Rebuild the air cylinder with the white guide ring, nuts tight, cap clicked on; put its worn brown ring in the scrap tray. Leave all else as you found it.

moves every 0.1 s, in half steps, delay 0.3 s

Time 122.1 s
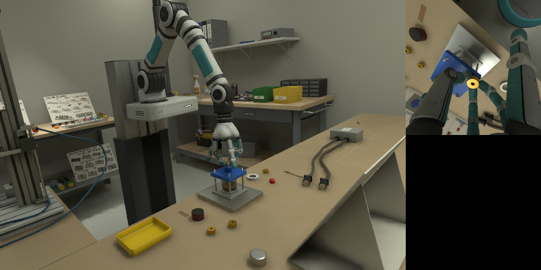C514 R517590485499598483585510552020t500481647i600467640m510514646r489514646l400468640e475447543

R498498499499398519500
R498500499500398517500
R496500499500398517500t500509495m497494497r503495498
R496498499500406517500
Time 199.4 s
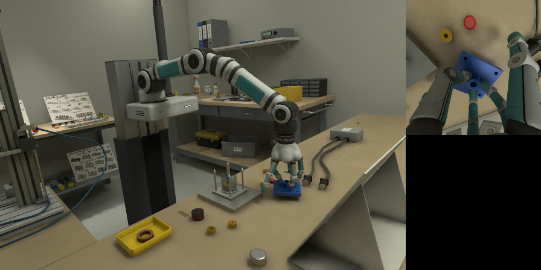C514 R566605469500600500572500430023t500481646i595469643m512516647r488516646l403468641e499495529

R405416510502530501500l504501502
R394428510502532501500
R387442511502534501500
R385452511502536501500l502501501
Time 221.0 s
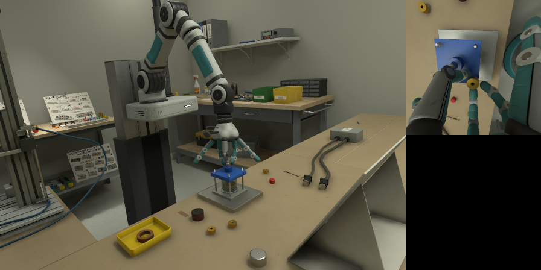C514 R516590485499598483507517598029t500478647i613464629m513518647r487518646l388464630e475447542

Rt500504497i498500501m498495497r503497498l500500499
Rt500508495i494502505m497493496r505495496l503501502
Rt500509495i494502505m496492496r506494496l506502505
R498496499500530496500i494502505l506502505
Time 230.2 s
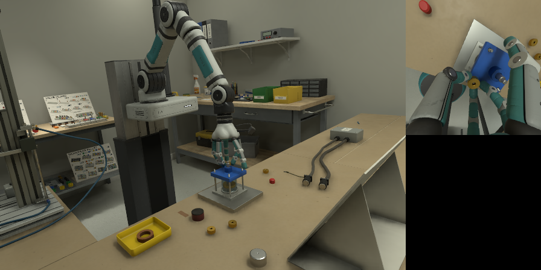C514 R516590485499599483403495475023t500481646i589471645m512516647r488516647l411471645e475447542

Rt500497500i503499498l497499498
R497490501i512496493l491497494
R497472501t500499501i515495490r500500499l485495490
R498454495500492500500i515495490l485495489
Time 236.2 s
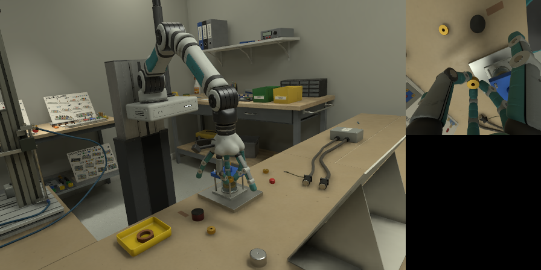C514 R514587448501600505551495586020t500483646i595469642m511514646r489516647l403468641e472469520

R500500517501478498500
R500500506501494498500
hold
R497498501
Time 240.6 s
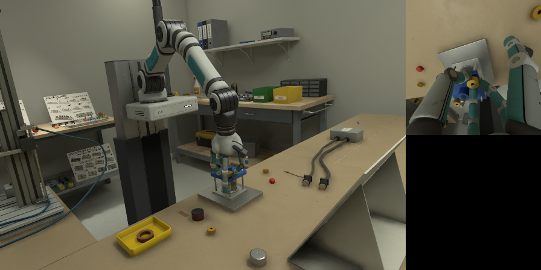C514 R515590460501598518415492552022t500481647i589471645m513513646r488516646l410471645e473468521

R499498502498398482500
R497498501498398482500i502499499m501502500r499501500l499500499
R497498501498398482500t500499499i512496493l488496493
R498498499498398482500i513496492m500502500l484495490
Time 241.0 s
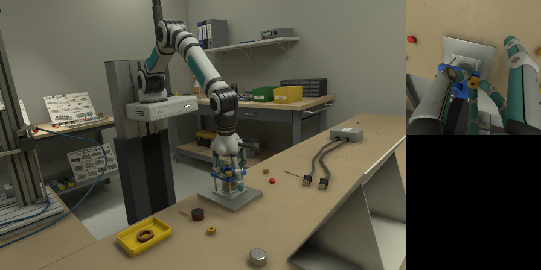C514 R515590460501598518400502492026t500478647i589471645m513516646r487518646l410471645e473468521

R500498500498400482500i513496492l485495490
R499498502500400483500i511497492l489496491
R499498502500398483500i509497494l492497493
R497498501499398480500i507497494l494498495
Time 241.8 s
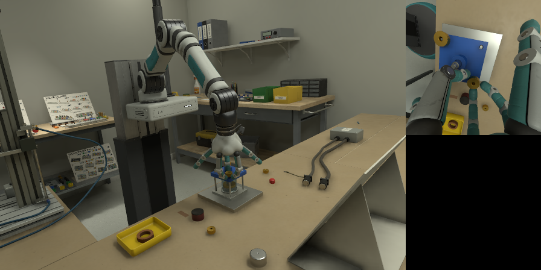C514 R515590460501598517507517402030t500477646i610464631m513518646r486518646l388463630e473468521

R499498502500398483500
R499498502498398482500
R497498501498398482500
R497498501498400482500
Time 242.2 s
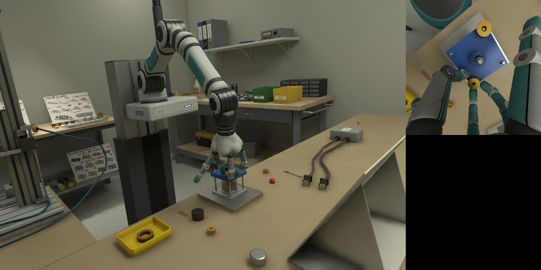C514 R515590460501598518575511435030t500477646i613463629m513518646r486518646l387463629e473468521

R499498502498400482500
R499498502498398482500
R499498502498398482500
R497498501498400482500
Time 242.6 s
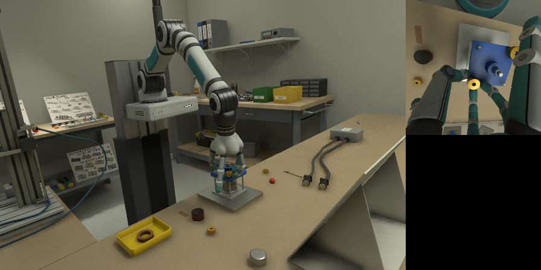C514 R515590460501598518600498505030t500477646i613463629m513518646r486518646l387463629e473468521

R497498501498400482500
R497498501498398482500t500503500m499498500r502499500
R499500502498398482500t500505500m499497501r503497500
R499498502499408485500
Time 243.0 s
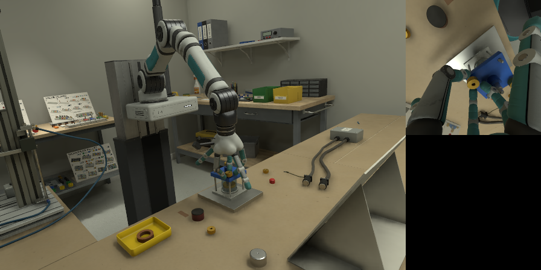C514 R515590460501598517567487573029t500477646i613463629m512518646r486518646l387463629e473467521

R497498501499446491500t500505500m498497500r502496500
R497498501500482496500t500499500m497496500r502496500
Rt500501500m500499500r501500500
Rt500505497m499497498r503498498
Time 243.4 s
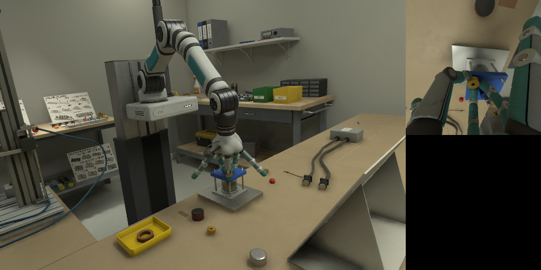C514 R515590460501598517503483598023t500480647i613463629m511516647r488516646l387463629e473468521

R499500502499510502500t500509496i497501503m497496497r504496497l503501503
R500500500501546509500t500510495i493502506m496494496r505494496l506502505
R500498500501584515500i493503506l506502505
R499498502500600517500i493502505m495494496r504493496l506502505
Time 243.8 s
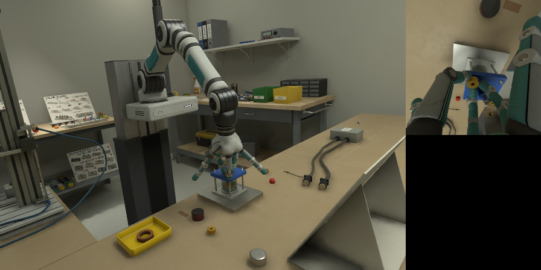C514 R515590460501598517501483598022t500481647i613463629m511515647r489515647l388463630e473467521

R499498502502602518500i494502505m494494496r503493496l506502505
R499498502502602518500i494502504l506502505
R499498502502600518500i494502504r502493497l506502504
R499496502500600517500
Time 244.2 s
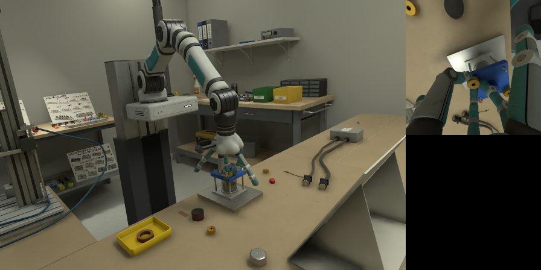C514 R515590460501599517559486579020t500482646i604466636m511514646r490516646l394466635e473468521

R497498501500602517500i494502503
R497498501502602518500i494502503l504501502
R498498499502602518500i494502503l505502503
R497498501502602518500i494502503r502494498l505502503
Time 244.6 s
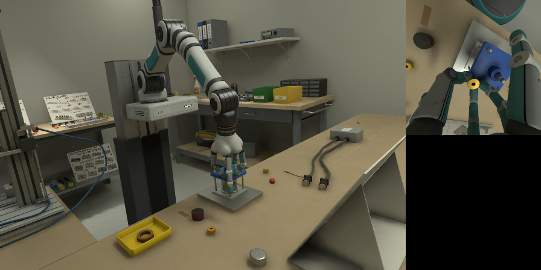C514 R515590460501599517599496516020t500482647i598468641m511514646r490515646l401468640e473468521

R497498501502602518500r501494498l505502502
R497498501502602518500
R497498501502602518500m494496497l503501501
R497498501502600518500
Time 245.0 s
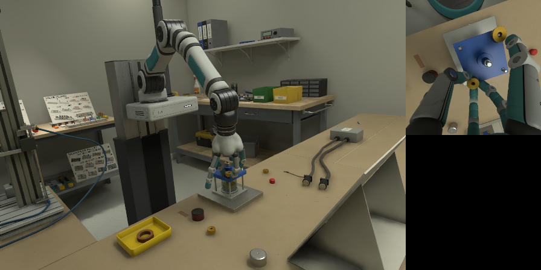C514 R515590460501599517582509443020t500482647i591471644m511514646r490515646l406470643e473468521

R497498503502600518500
R497498503502602518500
R497500503502602518500
R497500503502602518500
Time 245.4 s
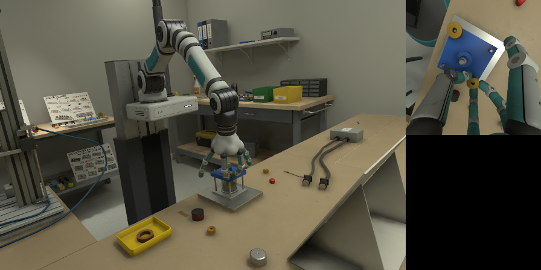C514 R515590460501599517518517403020t500481647i589471645m510514646r490515645l410471644e473468521

R499500504502602518500
R499500504502602518500
R499498504502600518500
R499498504503600516500
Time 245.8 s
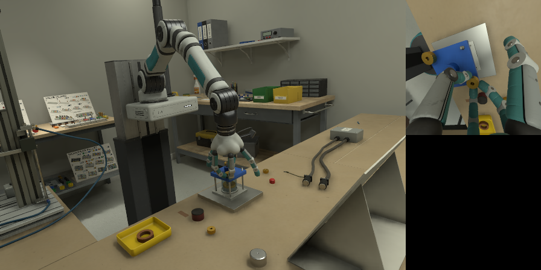C514 R515590460501599517443514419020t500482647i589471645m510514646r490515646l410471644e473467521

R499500504503602516500
R499500504502602518500t500508496m497496498r501494497l501500501
R499498504502602518500t500503498m499498499r501497499
R499498504502602518500t500499500m500501500r500501500l500500499
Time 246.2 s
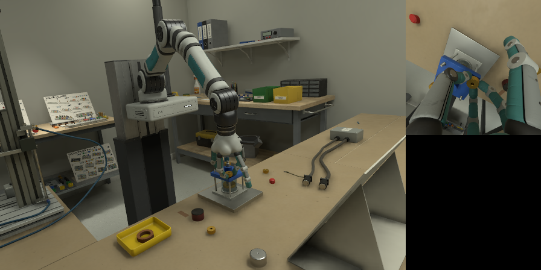C514 R515590460501599517402504481020t500482647i589471645m510514646r489515646l410471644e473468521

R499500502501556509500l500500499
R499500502500474496500t500499500m500501500r499501500
R499498502499418487500t500499500l499500500
R499498502498400482500t500498500m501502500r498502500
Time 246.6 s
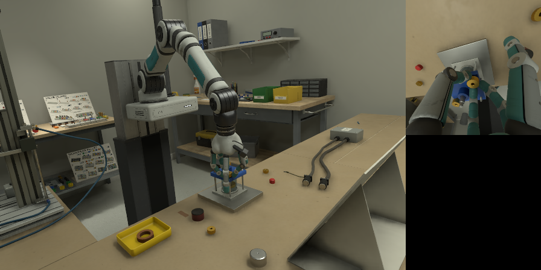C514 R515590460501598517415492551022t500481647i589471645m511515646r489516647l411471645e473468521

R499498502498398482500t500497500m502502499
R497498501498398482500t500498500
R498498499500398483500i506498497m501501500l495498497
R498498499500398483500i511496494l489496494
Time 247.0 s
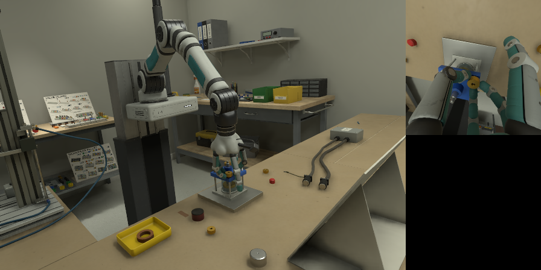C514 R515590460501599517400502496026t500479647i589471645m511517646r488517647l410471644e473468521

R499498502498398482500i513496492m501500501l484495490
R499498502499398480500i513496491l486495490
R499498502500400483500i512496491l490497492
R497498501500400483500l493498494
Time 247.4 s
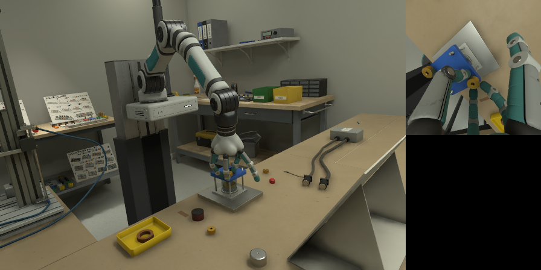C514 R515590460501598517432513428029t500478647i596469642m513518646r487518647l402468641e473468521

R497498501498398482500i506498495
R497498501498398482500i504499497l497499498
R499498502498398482500
R499498502500400483500
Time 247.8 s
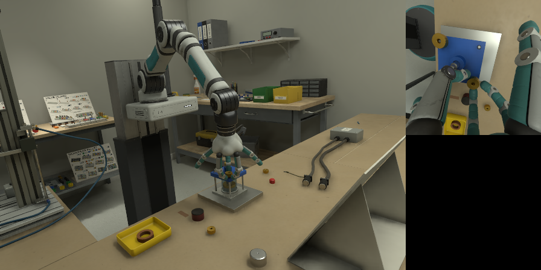C514 R515590460501598518503517402029t500477647i609464632m514518647r487518647l390464631e473468521

R499498502500400483500
R498498499498398482500
R497498501498398482500
R497498501498398482500
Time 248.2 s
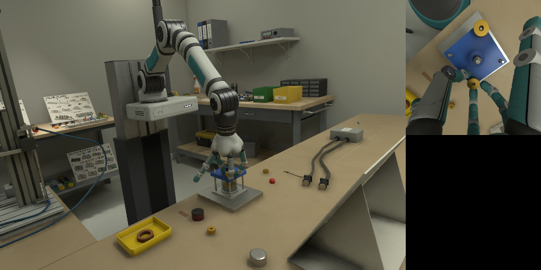C514 R515590460501598517572512432029t500477647i613464629m514518647r487518647l387464629e473468521

R499498502500398483500l500500499
R499498502500400483500
R499498502498400482500m500501500
R497498501499398480500
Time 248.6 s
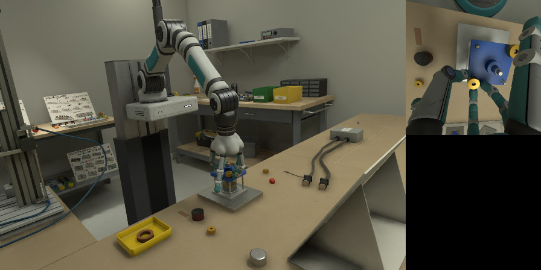C514 R515590460501599517600499502029t500477647i613464630m514518647r487518647l387464630e473468521

R497498501498398482500l498499498
R497498501498400482500t500503500m498498500r501498500l496499496
R499498502500398483500t500505500m499496500r503496500
R499498502498402482500t500505500m498496500
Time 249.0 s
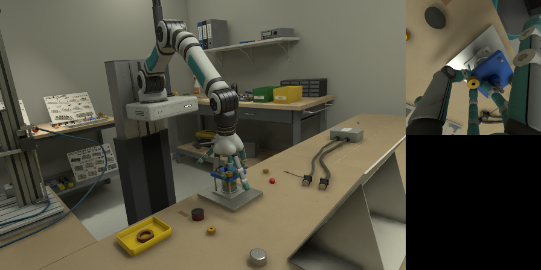C514 R515590460501598517570487570029t500477647i613464630m513519646r487518647l391465633e473468521

R499498502498438489500m497496500r503496500
R497498501500478496500t500502499m500499500r501499499
Rt500505497m499497498r503497497l497499497
R499500502500500500500t500508496i496501504m498496497r504495497l501500500
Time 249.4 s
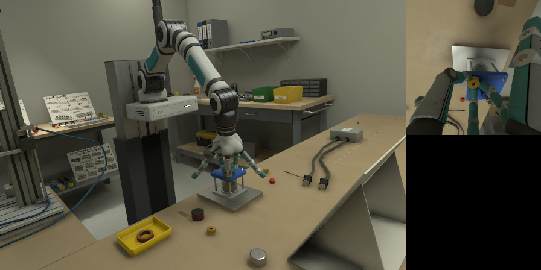C514 R515590460501598517505483598023t500481647i613464630m511516647r488516647l391465633e473468521

R499498502t500507496i493502506l504501503
Ri493502506m498495498l505501504
R497498501501520503500i494502505l503501502
R499498502500560511500t500506497i494502505
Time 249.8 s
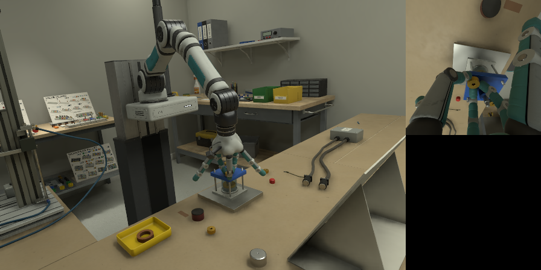C514 R515590460501598517500483598021t500482647i611464631m511515646r489515647l393466635e473468521

R499498502501590515500t500507497i494502504r504495497l501500500
R499498502502600518500
R497498501502602518500t500509496m495496496r503494496
R497498501502602518500i496501503m494495496r503493496l497499498
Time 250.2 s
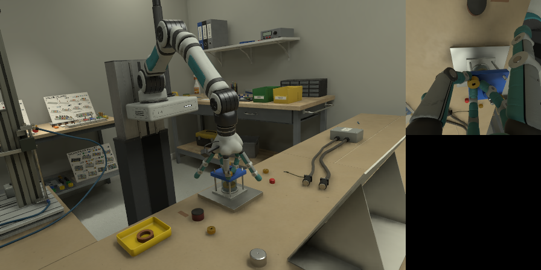C514 R515590460501599517530483594021t500482646i603467638m512515647r490515647l401468641e473468521

R497498501502600518500i494502503
R499498502502600518500i496501502
R499498502500602517500i499500500r503494497
R497498501499602519500t500510495i497501501m496495497
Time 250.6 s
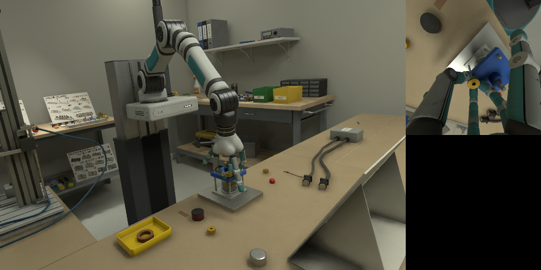C514 R515590460501598518588491546020t500482647i598468641m511515646r490515646l404469643e473468521

R497498501502602518500
R497498501502602518500
R497498503502602518500i497501502
R499498504502600518500
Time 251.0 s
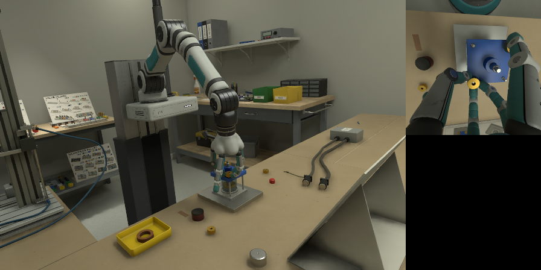C514 R515590460501599517596504472020t500482647i593470643m511514646r490514646l403468642e473468521

R499498504502602518500
R499498504502602518500r499491498
R497498503502602518500m497497498r496488497
R497498503504602518500r492486497
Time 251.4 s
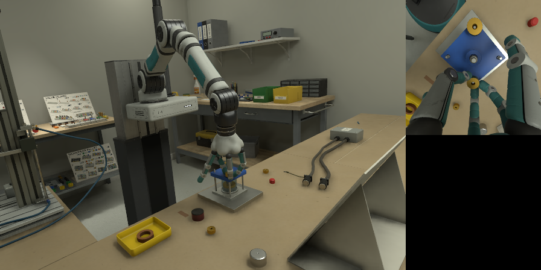C514 R515590460501599517549514414020t500481647i590471645m511514645r493517646l403468642e473468521

R495498502504602518500t501511494m497496498
R492498504502602518500t501511494i500500499
R489496507502602518500t501511494
R488496508504602518500t500508496m496499499r492490499
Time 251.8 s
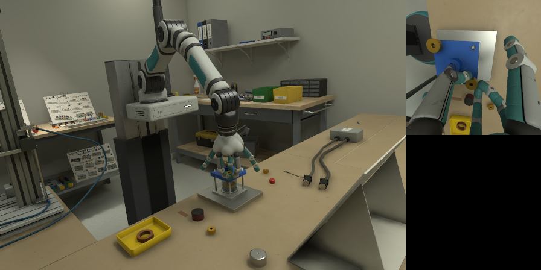C514 R516590460501599517474517405019t500482647i589471645m510512645r500520645l403468642e473468521

R491498507504602518500r498491498
R493498508504602518500
R495498509504602518500t500508496r500491497
R497498509504602518500t500505497m496500499r500494498
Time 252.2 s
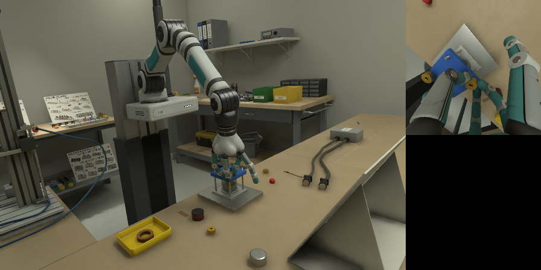C514 R516590459501599516414509451017t500484646i589471645m511510644r497518645l403468642e473468521

R497498509502602518500t500501499m499500499r499498499l499500500
R498498510502596518500t500499500m500501500r499500500
R499498508502534507500r498500500
R500500504501452492500t500500499m499501500r497500500
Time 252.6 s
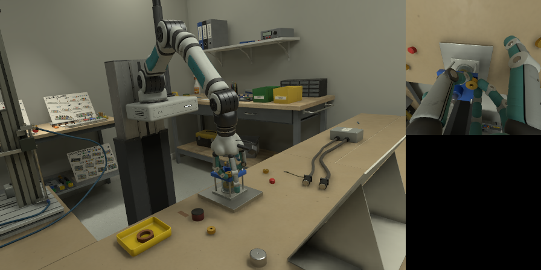C514 R515590459501599517403497525017t500484646i589471645m512509645r499519645l403468642e473468521

R500500504499408485500t500500499r498501500l501500501
R500500504498398482500t500497499i501500499m500503499r496502500l500500501
R501498503499396480500t500497500m501502499r497503500
R499498502501398481500t500497500m501501499r498502500l499500500
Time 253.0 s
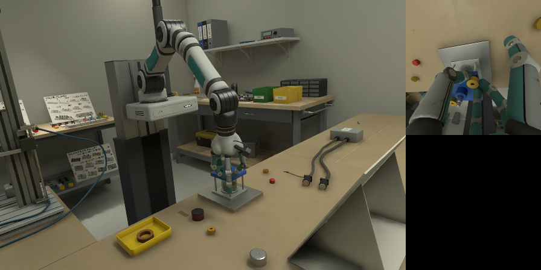C514 R515590460501598517404496529022t500480647i589471645m513512645r497519645l402468641e473468521

R498498499498398482500t500499500
R498498499498398482500
R499498502498398482500i505498498r498499500l496498497
R499498502498398482500i512496494m499502501r496498501l491497493
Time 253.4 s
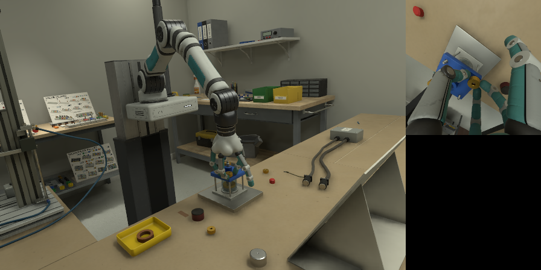C514 R515590460501598518412509454028t500477646i590471644m514515645r494522645l403469642e473468521

R497498501500400483500i517494490m499503501r494498501l490497492
R497498501500400483500i512496492m499503501r495498501l491497492
R497498501498398482500t500500501i510497492m500502501l493498494
R499498502498398482500i507498494l495498496
